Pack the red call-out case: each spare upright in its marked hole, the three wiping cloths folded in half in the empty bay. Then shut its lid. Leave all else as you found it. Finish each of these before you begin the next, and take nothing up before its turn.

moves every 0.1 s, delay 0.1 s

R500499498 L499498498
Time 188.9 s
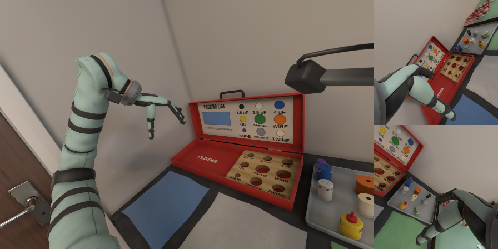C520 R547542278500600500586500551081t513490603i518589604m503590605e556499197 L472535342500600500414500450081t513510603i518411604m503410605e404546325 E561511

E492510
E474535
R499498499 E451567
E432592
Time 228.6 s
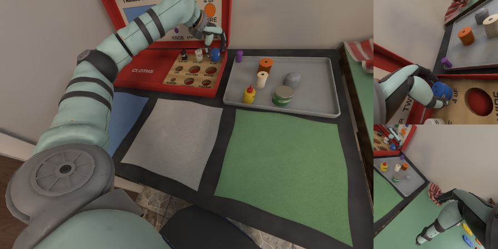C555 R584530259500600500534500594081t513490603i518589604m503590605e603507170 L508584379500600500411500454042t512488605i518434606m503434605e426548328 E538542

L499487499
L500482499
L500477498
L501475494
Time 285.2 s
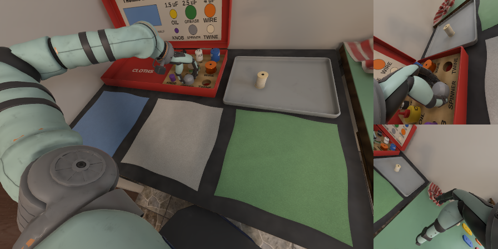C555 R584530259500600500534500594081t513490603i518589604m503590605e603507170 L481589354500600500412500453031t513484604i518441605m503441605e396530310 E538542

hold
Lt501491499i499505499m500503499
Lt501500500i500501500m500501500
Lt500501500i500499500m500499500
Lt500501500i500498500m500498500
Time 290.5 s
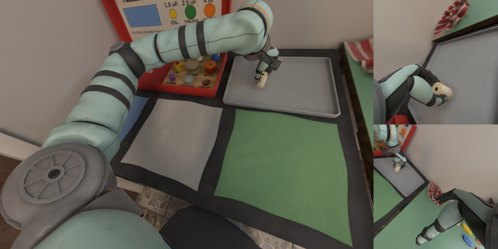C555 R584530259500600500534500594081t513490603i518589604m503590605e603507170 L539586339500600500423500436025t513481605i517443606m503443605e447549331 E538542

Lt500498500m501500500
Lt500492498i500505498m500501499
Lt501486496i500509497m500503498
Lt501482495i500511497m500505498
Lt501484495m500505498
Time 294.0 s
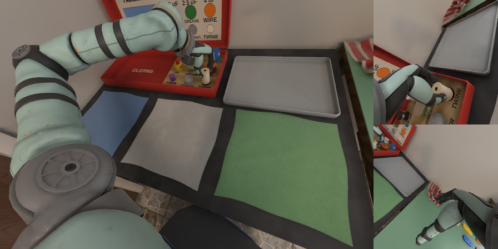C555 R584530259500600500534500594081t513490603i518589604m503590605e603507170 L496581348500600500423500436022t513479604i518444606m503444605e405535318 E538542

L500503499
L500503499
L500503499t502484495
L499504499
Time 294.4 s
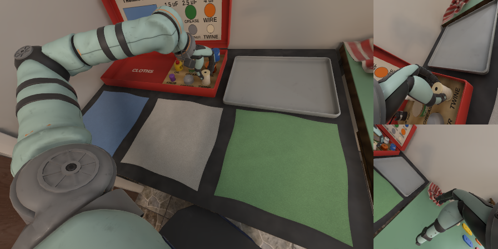C555 R584530259500600500534500594081t513490603i518589604m503590605e603507170 L496583348500600500423500436022t513479604i518444606m503444605e405536319 E538542

L499504499
L500504499
L500504499
L500503499
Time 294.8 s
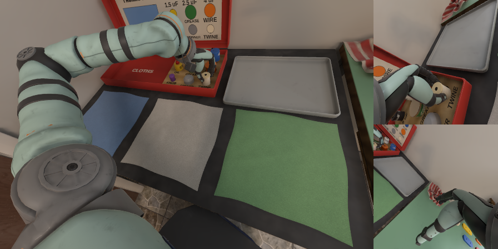C555 R584530259500600500534500594081t513490603i518589604m503590605e603507170 L496585348500600500423500436022t513479604i518444606m503444605e405537319 E538542

L500501499
L499500499
hold
hold
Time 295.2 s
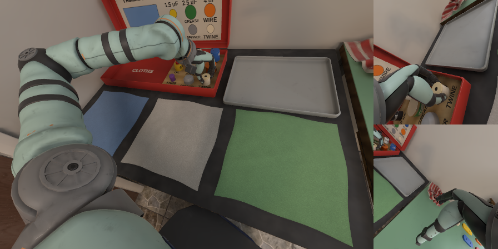C555 R584530259500600500534500594081t513490603i518589604m503590605e603507170 L496587348500600500423500436022t513479604i518444606m503444605e405537319 E538542

L500499499t502486497i500510497m501505499
Lt501494499i500504499m500502500
Lt500501500i500499500m500499500
hold
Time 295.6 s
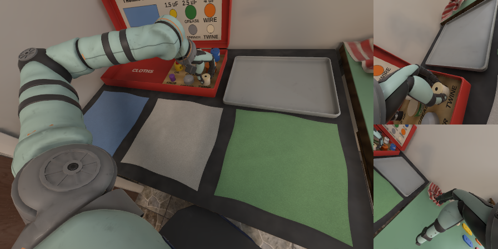C555 R584530259500600500534500594081t513490603i518589604m503590605e603507170 L496587348500600500423500436023t513480604i518444606m503444605e405537319 E538542

Lt500501500i500498500m500498500
Lt500502500i500498500m500497500
Lt500504500i500495500m500495500
Lt500506500i500493500m500494500
Lt500504500m500495500
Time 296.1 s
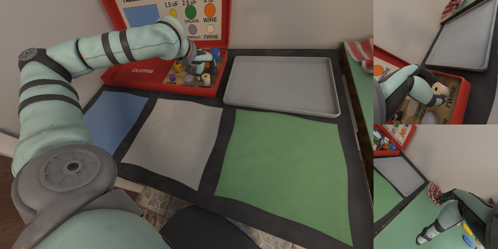C555 R584530259500600500534500594081t513490603i518589604m503590605e603507170 L496587348500600500423500436030t513482604i518441606m503440605e405537319 E538542

hold
hold
hold
hold
L500492499t500504500i500496500m500496500
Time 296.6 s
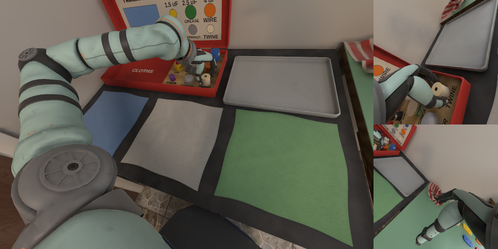C555 R584530259500600500534500594081t513490603i518589604m503590605e603507170 L496587348500600500423500436039t513486604i518435606m503435605e405537319 E538542

L499486499t500508500i500492500m500492500
L499480498
L499477497
L497477493
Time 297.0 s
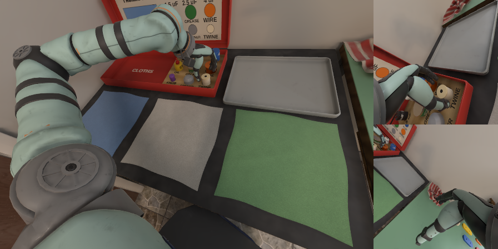C555 R584530259500600500534500594081t513490603i518589604m503590605e603507170 L496580347500600500423500436052t513493604i518428606m503428605e405536318 E538542

L496480488
L495485486
L495491488
L497496493
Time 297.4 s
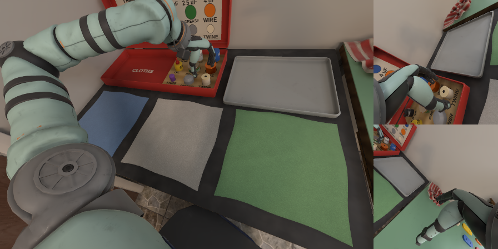C555 R584530259500600500534500594081t513490603i518589604m503590605e603507170 L494573343500600500423500436054t513494604i518427606m503428605e403532316 E538542

hold
hold
hold
L500497499
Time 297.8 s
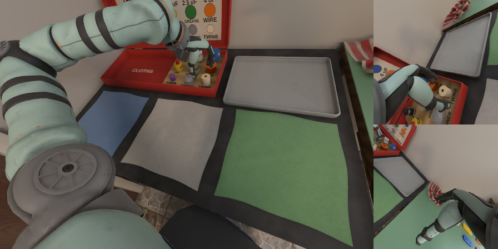C555 R584530259500600500534500594081t513490603i518589604m503590605e603507170 L494573342500600500423500436054t513494604i518427606m503428605e402531316 E538542

R499494498e500496501 L500493498e501496501
R499488497e500492501 L499488498501500499500e501492500
R498483497501500500500e499487500 L498483498e501489499
R498479497e498483500 L498479498e502487500
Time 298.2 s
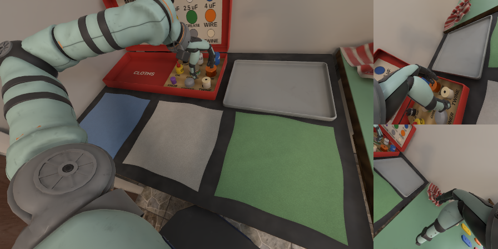C555 R585530260500600500535500594081t513490603i518589604m503590605e604509171 L495573343500600500423501437054t513494604i518427606m503428605e403532317 E538542

R499475498e498480502 L499475499e503486500
R499473499500500499500e497478502 L500473499e503484500
R500478499e497480500 L500478499e503485500
R500483499e498482499 L500483499e502487499
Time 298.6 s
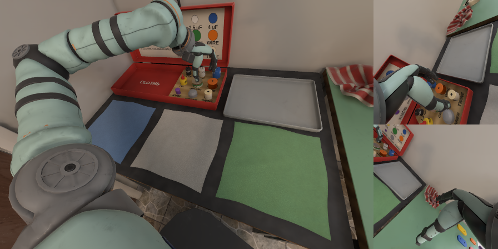C553 R589531264501600501535499594081t513490603i518589604m503590605e606511176 L500574349501600500422501437054t513494604i518427606m503428605e408536322 E538542

R500481499e498480499 L500480499e502486499
R500478499e497478499 L499477499e502483498
R499478499e497478500 L499478499e502483498
R499479499e497478500 L500479499e503483498
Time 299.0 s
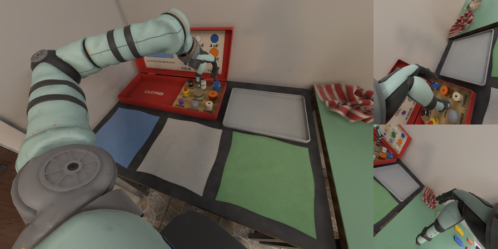C551 R594534269501600501536499593081t513490603i518589604m503590605e608514179 L505577354501600500422501438054t513494604i518427606m503428605e413541327 E538542

R500479500e497478499 L500479499e502482498
R501478500e497478500 L500478500e503482498
R500478499e497479500 L500478500e502482498
R500479499e497480500 L500479499e502482498
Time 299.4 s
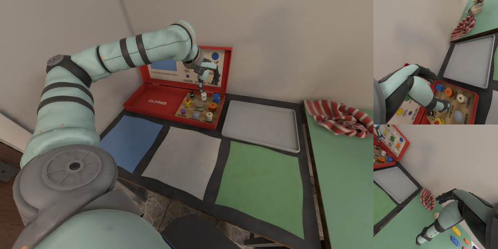C549 R598537274501600501536499593081t513490603i518589604m503590605e610517184 L510580359500600500421501438054t513494604i518427606m503428605e418545332 E538542

R500480499e497481500 L500480499e502484498
R500481499e498482500 L500481499e502485498
R500480500e498481501 L500480499e502483498
R500479500e497480501 L500479499e503482498
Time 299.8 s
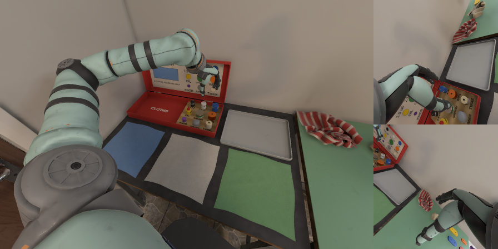C547 R601539278501600501537499593081t513490603i518589604m503590605e612518187 L513583364500600500421501438054t513494604i518427606m503428605e422548335 E538542

R500482499e498482501 L499481499e503484498
R500483499500500501500e499483501 L500482500e503485498
R500485500e499482501 L500485500500499500500e503484498
R500490500 L500490499e502490499
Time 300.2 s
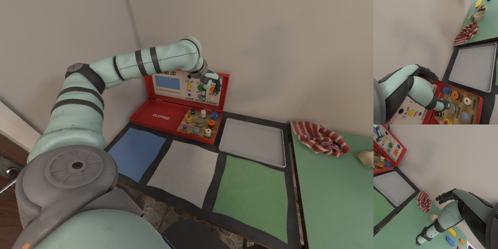C545 R605542282500600500537500593081t513490603i518589604m503590605e614521191 L517585368500600500421500438054t513494604i518427606m503428605e426550338 E538542

L500496499500500500500
R500499500
hold
hold
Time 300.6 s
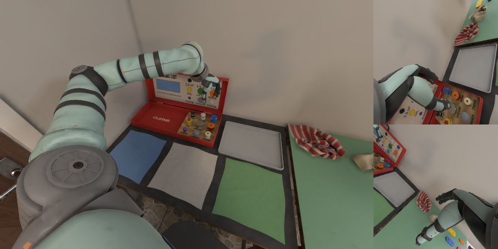C545 R606544283500600500537500593081t513490603i518589604m503590605e614520192 L517587369500600500422500438054t513494604i518427606m503428605e427550338 E538542

L499497498500500500500
R499497497
E486511
E459533
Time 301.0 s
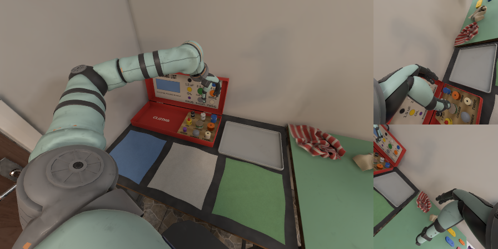C545 R605543283500600500537500593081t513490603i518589604m503590605e614520192 L517587368500600500422500438054t513494604i518427606m503428605e426550338 E538542

E427558
E406575
E405576
E424561
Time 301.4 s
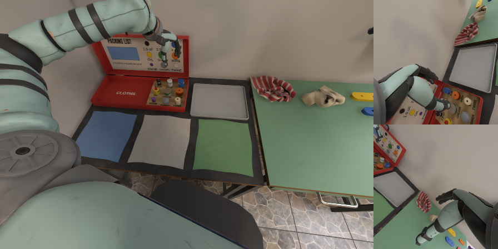C560 R583538317500600500506500600081t513490603i518589604m503590605e619515232 L473581371500600500444500417054t513494604i518427606m503428605e396545314 E520556

hold
hold
hold
hold
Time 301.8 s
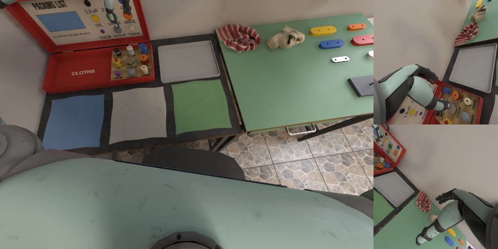C570 R563535335500600500486500599081t513490603i518589604m503590605e616511260 L445578366500600500462500407054t513494604i518427606m503428605e381542295 E508566

L500498499
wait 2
B499500502
B496499512
B492498526
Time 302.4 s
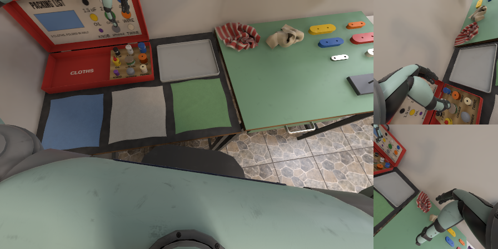C570 R563535336500600500486500599081t513490603i518589604m503590605e616511260 L444578366500600500463500407054t513494604i518427606m503428605e380541294 E508566

B488497540
B484496552
B481496561
B479495567
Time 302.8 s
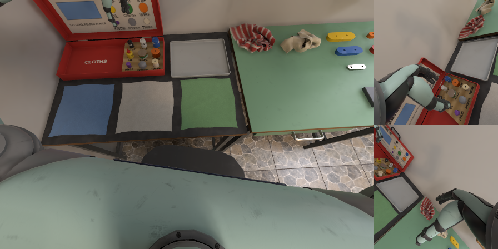C570 R563535335500600500486500599081t513490603i518589604m503590605e616511259 L444578365500600500463500407054t513494604i518427606m503428605e380541293 E508566

B479494569
B479495567
B481495562
B484496553
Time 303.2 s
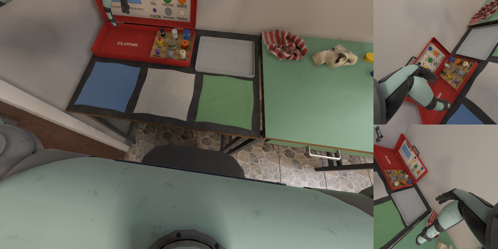C570 R563535336500600500486500599081t513490603i518589604m503590605e616511261 L444578366500600500463500407054t513494604i518427606m503428605e381542295 E508566

B487497542
B491498528
B496499513
hold
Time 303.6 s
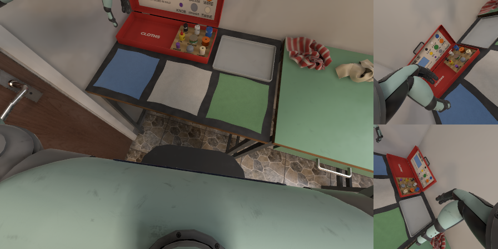C570 R563535336500600500486500599081t513490603i518589604m503590605e616511262 L444578366500600500463500407054t513494604i518427606m503428605e381542295 E508566

hold
hold
hold
hold
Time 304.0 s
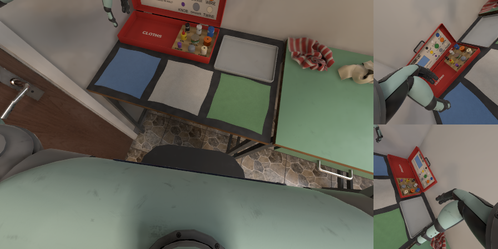C570 R563535336500600500486500599081t513490603i518589604m503590605e616511260 L444578366500600500463500407054t513494604i518427606m503428605e380542294 E508566

R500500498 L500500498
R500508500e500511505 L500507500e501510503
R500517501e501523507 L500516501e500519504
R501522501499500500500e502529508 L501522501e499525504
